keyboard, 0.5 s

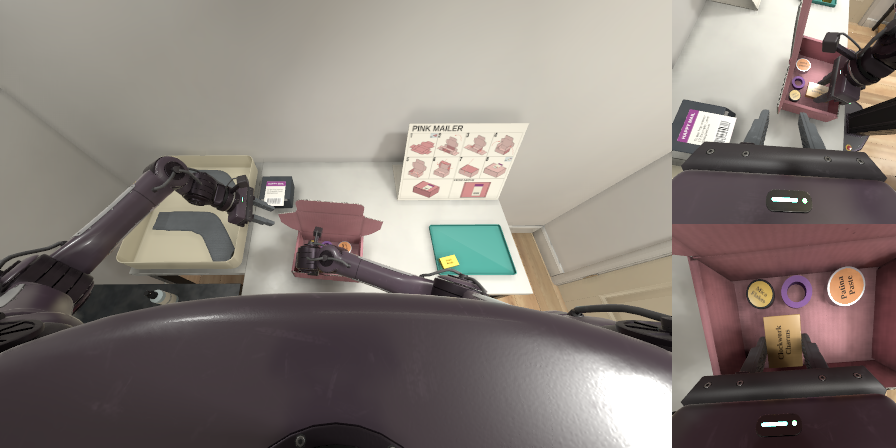R -64 819 262, 3 97 26, 100 -1 -9, 47. L -205 655 361, 64 77 7, 12 -1 -99, 42. Base. Head 0 63. Camera 856, 0 89 45, 100 0 0

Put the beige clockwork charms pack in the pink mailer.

R> f16 w1 z15
